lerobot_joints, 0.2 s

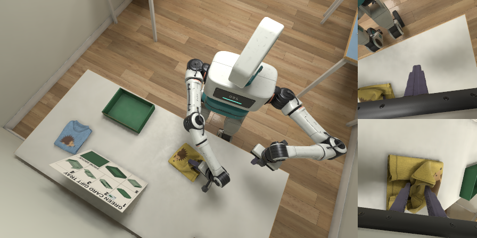R joints 92 -15 -119 41 -78 108 71, 485 -72 40, -20 -57 -80, -27 -75 60, 40. L joints 99 53 -78 117 -76 104 -136, 381 222 182, 0 0 -100, 37 93 0, 0. Torso joints 282. Base. Camera 679 -119 1196, -35 -11 -93, -36 93 3
{"right_j1.pos": 91.9, "right_j2.pos": -15.3, "right_j3.pos": -118.6, "right_j4.pos": 40.9, "right_j5.pos": -77.7, "right_j6.pos": 108.1, "right_j7.pos": 71.4, "right_grip.pos": 32, "left_j1.pos": 99.2, "left_j2.pos": 53.4, "left_j3.pos": -78.3, "left_j4.pos": 117.3, "left_j5.pos": -76.0, "left_j6.pos": 104.5, "left_j7.pos": -135.7, "left_grip.pos": 0, "t1.pos": 282.0, "forward.pos": 0.0, "left.pos": 0.0, "turn_left.pos": 0.0}

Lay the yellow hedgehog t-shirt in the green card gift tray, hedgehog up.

{"right_j1.pos": 92.2, "right_j2.pos": -15.0, "right_j3.pos": -117.9, "right_j4.pos": 41.2, "right_j5.pos": -77.5, "right_j6.pos": 107.2, "right_j7.pos": 71.5, "right_grip.pos": 32, "left_j1.pos": 99.2, "left_j2.pos": 53.4, "left_j3.pos": -78.3, "left_j4.pos": 117.3, "left_j5.pos": -76.0, "left_j6.pos": 104.5, "left_j7.pos": -135.6, "left_grip.pos": 0, "t1.pos": 282.1, "forward.pos": -0.2, "left.pos": -0.1, "turn_left.pos": 0.0}
